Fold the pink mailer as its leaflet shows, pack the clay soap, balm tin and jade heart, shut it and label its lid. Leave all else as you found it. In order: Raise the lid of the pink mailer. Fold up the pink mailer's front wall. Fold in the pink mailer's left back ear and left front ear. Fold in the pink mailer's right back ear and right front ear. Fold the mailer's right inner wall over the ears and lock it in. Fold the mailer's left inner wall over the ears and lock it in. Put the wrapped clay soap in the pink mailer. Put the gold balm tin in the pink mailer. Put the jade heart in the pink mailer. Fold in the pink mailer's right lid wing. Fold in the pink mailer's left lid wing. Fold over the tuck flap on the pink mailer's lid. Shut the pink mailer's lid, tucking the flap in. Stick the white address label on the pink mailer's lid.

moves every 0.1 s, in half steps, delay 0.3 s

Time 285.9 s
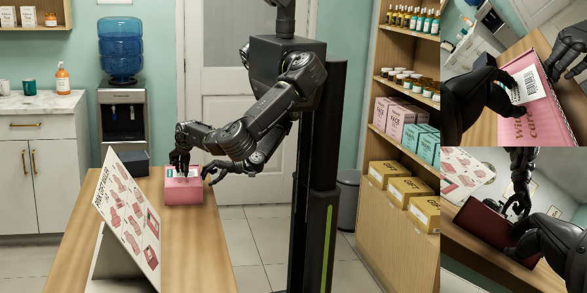C519 R491685685432569476430429493022t512521605i519557606m505555605r491534555l482533550e572633752 L472674677502600491540491409047t513489605i520432605m505427606r492466555l482467550e516618595

Rm500503501 L459476516m501503500
L417476515499502497500m499503500
Rm500502500 L398486511m499503499
L394496508m499502499
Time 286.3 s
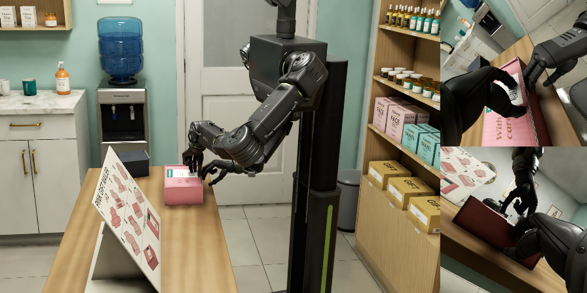C519 R491685685432569476430429493023t512521605i519557606m505556605r491534555l482533550e572633752 L480673679503600491540490409046t513489605i520432605m507429606r492466555l482467550e516619595

L410506506
L440518504
L485524501
L535518503
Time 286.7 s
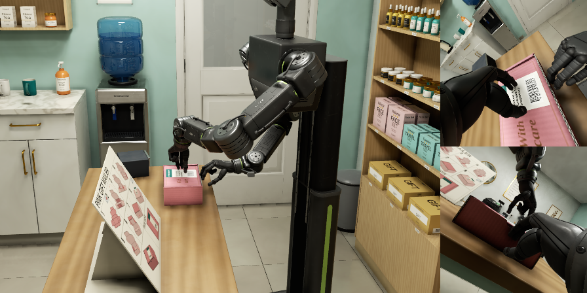C519 R490685686432570476430429493023t512521605i519557606m505557605r491534555l482533550e572633752 L463671681505599490539489409045t513489605i520432605m506432605r492466555l482467550e509615603

Rm500501500 L574510505
L599508507e531520464
L605508507
Rm500499500 L607506507m500498501
